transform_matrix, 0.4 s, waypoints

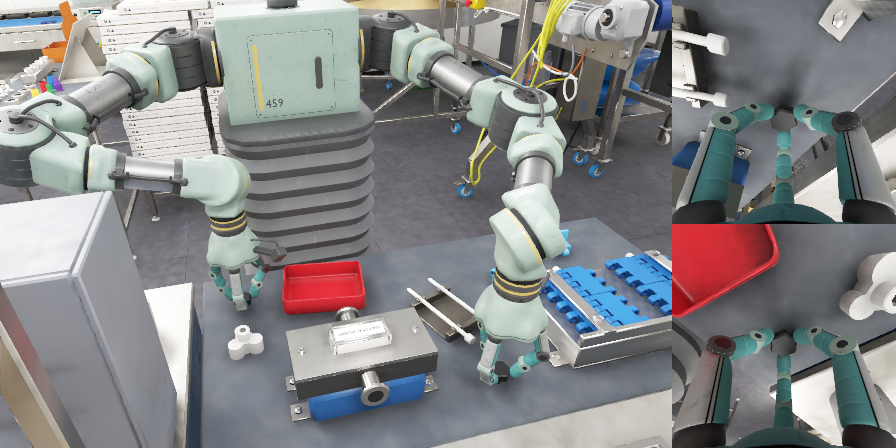R 352 -161 26, 0 0 -100, 43 -90 0, 28, tips 0 -22 146, 18 10 146, -20 11 146. L 625 206 27, 0 0 -100, 46 89 0, 27, tips 0 21 146, 19 -11 146, -19 -11 146. Base. Camera 1060 -120 590, -84 17 -52, 22 97 -4
right matrix: 0.903 0.430 -0.005 0.352 0.430 -0.903 -0.001 -0.161 -0.005 -0.001 -1.000 0.026; gripper: 0.028; thumb: 0.000 -0.022 0.146; index: 0.018 0.010 0.146; middle: -0.020 0.011 0.146
left matrix: -0.890 0.456 0.001 0.625 0.456 0.890 -0.001 0.206 -0.001 0.000 -1.000 0.027; gripper: 0.027; thumb: 0.000 0.021 0.146; index: 0.019 -0.011 0.146; middle: -0.019 -0.011 0.146
base: 0.000 0.000 0.000

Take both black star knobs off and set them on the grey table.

right matrix: 0.903 0.430 -0.006 0.352 0.430 -0.903 0.000 -0.161 -0.006 -0.002 -1.000 0.039; gripper: 0.038; thumb: 0.000 -0.027 0.147; index: 0.022 0.013 0.146; middle: -0.023 0.014 0.147
left matrix: -0.890 0.456 0.000 0.626 0.456 0.890 0.000 0.207 0.000 0.000 -1.000 0.040; gripper: 0.037; thumb: 0.000 0.027 0.146; index: 0.023 -0.014 0.147; middle: -0.024 -0.014 0.146
